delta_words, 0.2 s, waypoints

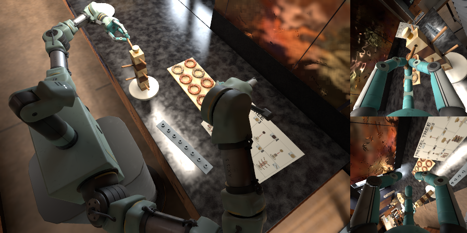R 187 460 352, 37 64 67, -74 64 -20, 33, tips 0 -25 146, 21 12 147, -21 13 147. L -255 681 868, 76 22 -61, -65 34 -68, 5, tips 0 9 145, 11 -7 146, -9 -6 146. Base. Camera 1888, 1 87 50, 100 -1 0

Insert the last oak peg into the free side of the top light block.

R right 0 close 1t500500499i500500500m499500499 L up 1 near 2 tipaway 0 close 5t500496498i490504495m510503495 B500500500
